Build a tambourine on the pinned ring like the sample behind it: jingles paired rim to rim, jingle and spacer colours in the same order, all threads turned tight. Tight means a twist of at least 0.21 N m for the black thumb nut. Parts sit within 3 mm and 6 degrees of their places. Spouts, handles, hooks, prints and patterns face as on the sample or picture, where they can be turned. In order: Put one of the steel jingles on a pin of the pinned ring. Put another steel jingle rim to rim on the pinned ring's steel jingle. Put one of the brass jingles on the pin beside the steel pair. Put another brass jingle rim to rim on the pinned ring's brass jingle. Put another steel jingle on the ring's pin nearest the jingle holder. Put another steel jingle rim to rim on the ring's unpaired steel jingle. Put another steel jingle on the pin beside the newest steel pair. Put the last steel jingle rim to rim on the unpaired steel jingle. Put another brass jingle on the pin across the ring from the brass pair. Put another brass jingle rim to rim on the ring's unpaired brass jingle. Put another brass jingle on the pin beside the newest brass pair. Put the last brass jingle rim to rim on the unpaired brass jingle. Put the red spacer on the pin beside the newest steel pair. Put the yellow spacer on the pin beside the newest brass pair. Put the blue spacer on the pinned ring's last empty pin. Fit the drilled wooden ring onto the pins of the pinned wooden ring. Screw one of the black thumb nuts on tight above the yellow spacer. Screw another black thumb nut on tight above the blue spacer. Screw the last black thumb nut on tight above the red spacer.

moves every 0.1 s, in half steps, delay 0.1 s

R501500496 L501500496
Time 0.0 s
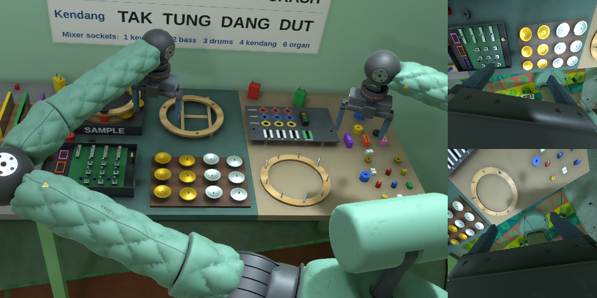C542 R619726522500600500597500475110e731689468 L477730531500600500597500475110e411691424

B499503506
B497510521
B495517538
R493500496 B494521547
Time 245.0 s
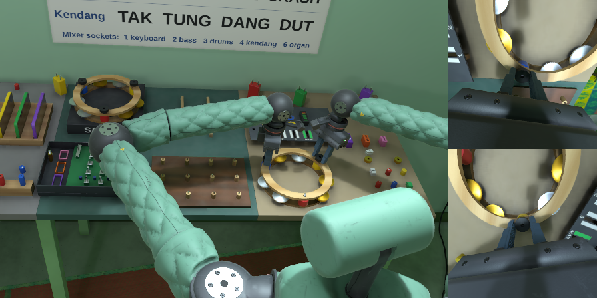C542 R608784555483598488438499579029e718715486 L565784550500600500479500402028e449735500

L500500498500614500500
L500500498500612500500e505502505
L500500498500612500500
L500500498500614500500e505502505
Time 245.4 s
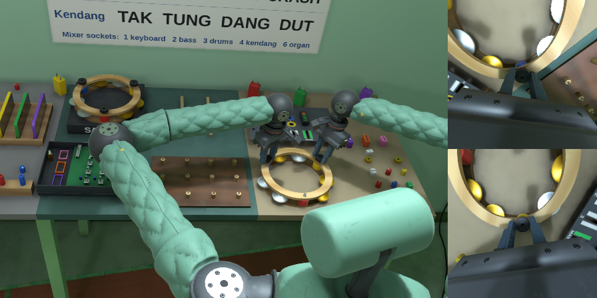C542 R608784555483598488438499579029e718715486 L565784550500600500415500448028e449735500

L500500498500614500500
L500500498500614500500e503502503
L500500498500612500500
L500500498500612500500
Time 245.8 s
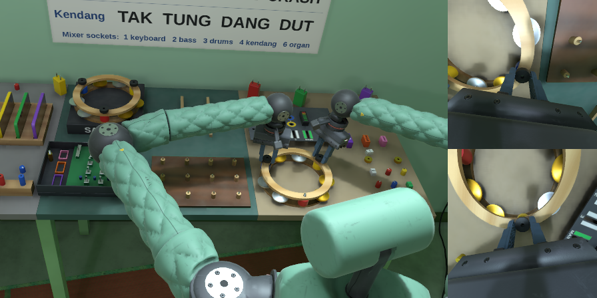C542 R608784555483598488438499579029e718715486 L565784550500600500404500527028e449735500

L500500498500612500500e507500506
L500500498500610500500
L500500498500574500500
L500500498500534500500
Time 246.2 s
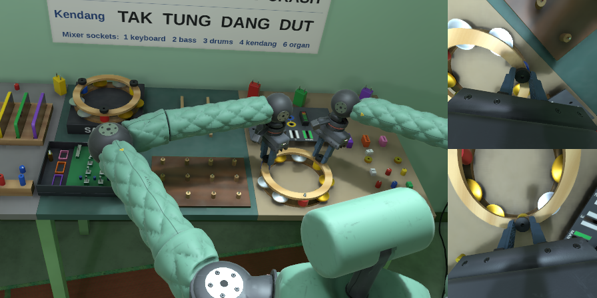C542 R609784555483598488438499579029e718715486 L565784550500600500450500587028e448735500

hold
hold
L501500496500498500511
hold
L500500498500500500500
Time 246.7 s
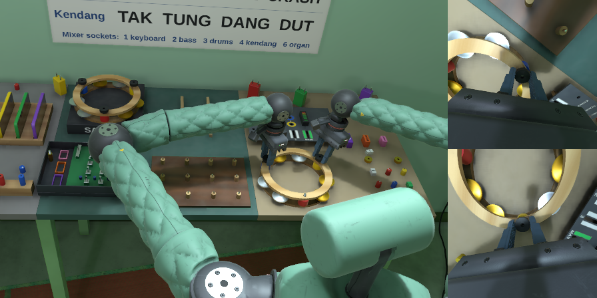C542 R609784555483598488438499579029e718715486 L565784550500600500456500590028e448735500

hold
L500500498500494500500
L500500498500458500500
L500500498500418500500
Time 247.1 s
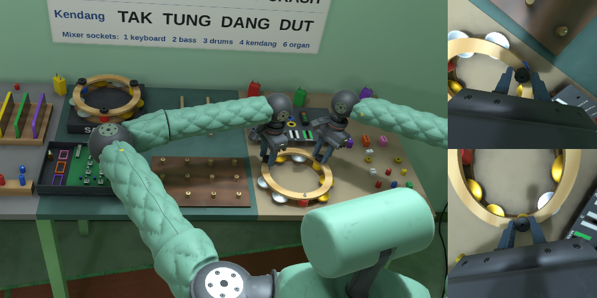C542 R609784555483598488438499579029e718715486 L565784550500600500455500589039e448735500

L500502498500398500500e507502506
L502502499500394500500
L502500499500394500500
L500500498500394500500e507500506
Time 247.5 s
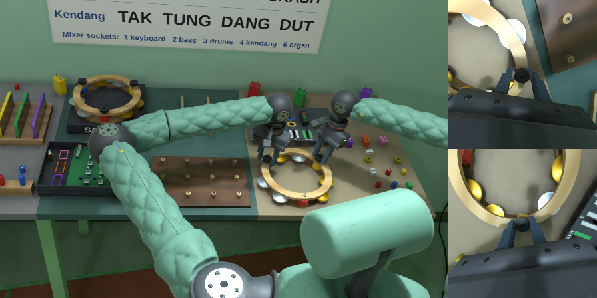C542 R609784555483598488438499579029e718716486 L565785550500600500410500544039e448736500

L500500498500394500500
L500500498500394500500
L501502496500394500500
L500500498500394500500e507498506
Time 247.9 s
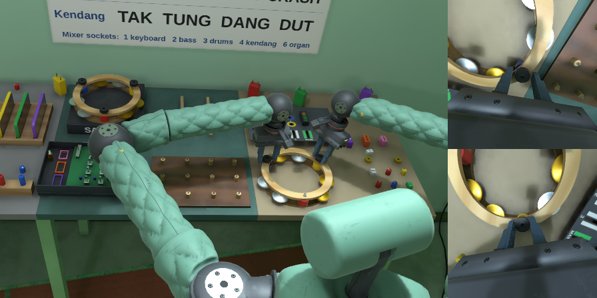C542 R609784555483598488438499579029e718716486 L565784550500600500405500469039e448736500

L500500498500396500500
L500500498500396500500
L500502498500394500500e507502506
L500500498500394500500
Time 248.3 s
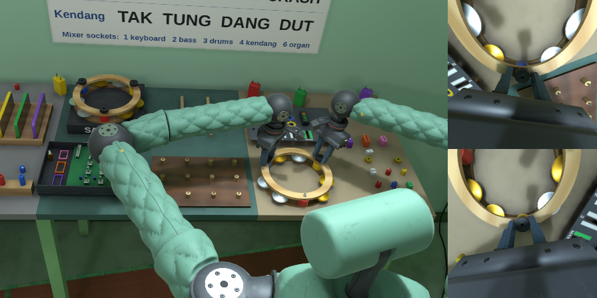C542 R609784555483598488438499579029e718716486 L565785550500600500452500412039e448736500

L500498498500394500500
L500500498500394500500e507502506
L500500498500394500500
L500500498500394500500
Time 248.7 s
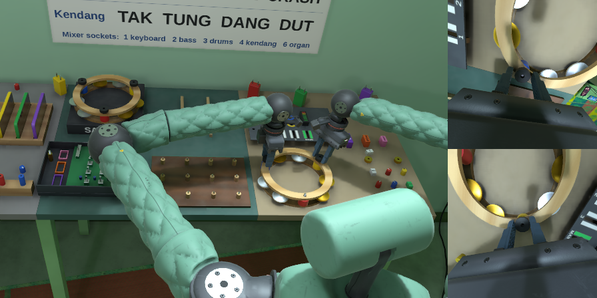C542 R609784555483598488438499579029e718716486 L565784550500600501526500403039e448735500

L500502498498396500500e507500506
L500502498500394500500
L500500498500392500500
L501500496500402500500
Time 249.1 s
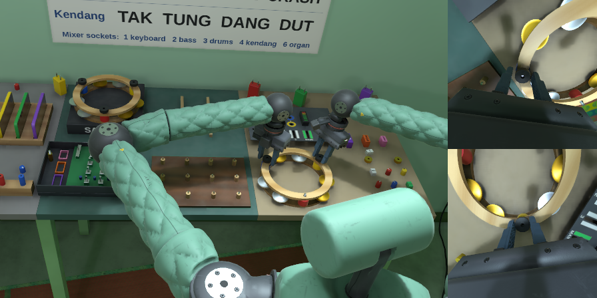C542 R609784555483598488438499579029e718715486 L565784550500600500586500449039e449735500

L500500498500436500500
hold
hold
L500500498500500500461
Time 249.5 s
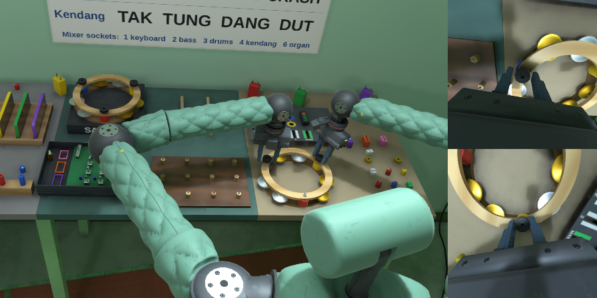C542 R609784555483598488438499579029e718715486 L565784550500600500600500493039e449736500

hold
hold
hold
hold
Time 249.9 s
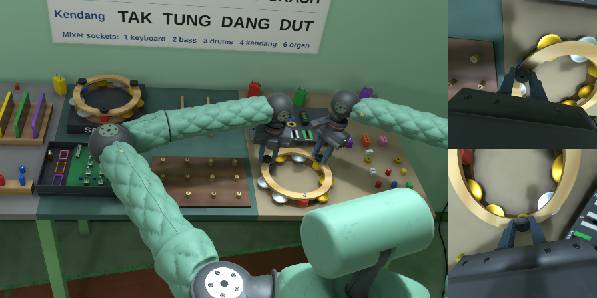C542 R608784555483598488438499579029e718715486 L565784550500600500600500493029e449736500

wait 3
L500500498500546500500e503498503
L500500498500592500500
L500500498500614500500e503502503
L500500498500614500500
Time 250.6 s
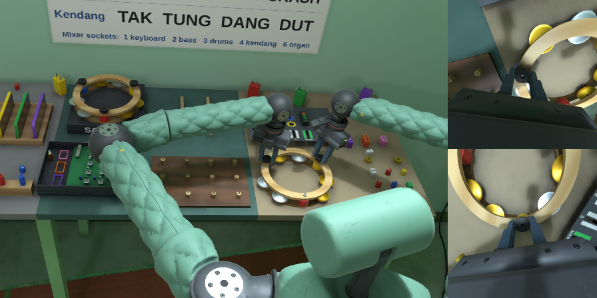C542 R608784555483598488438499579029e718715486 L565784550500600500588500453029e449735500

L500500498500616500500e503502503
L500500498500616500500
L500500498500614500500e503502503
L500500498500614500500
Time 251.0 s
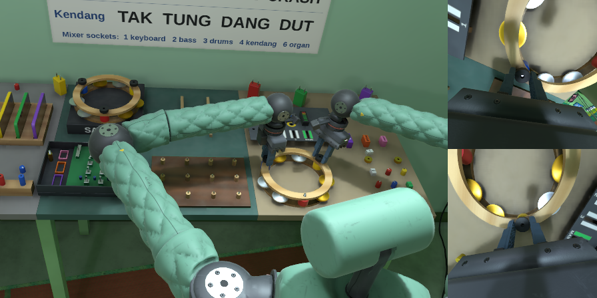C542 R608784555483598488438499579029e718715486 L565784550500600500524500403029e449735500

L500500498500616500500e503500503
L500500498500612500500
L500500498500590500500
L500500498500568500500
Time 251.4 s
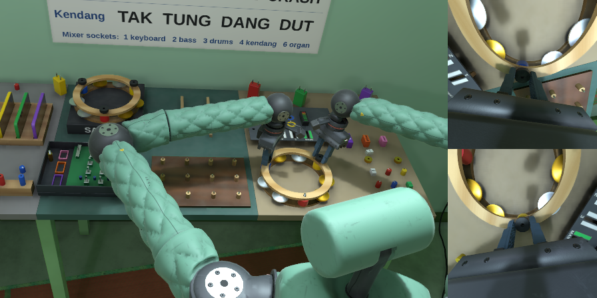C542 R608784555483598488438499579029e718715486 L565785550500600500447500415029e449735500

L500500498500554500500
L501500496500552500500e503498503
L501500496500552500500
L500500498500550500500
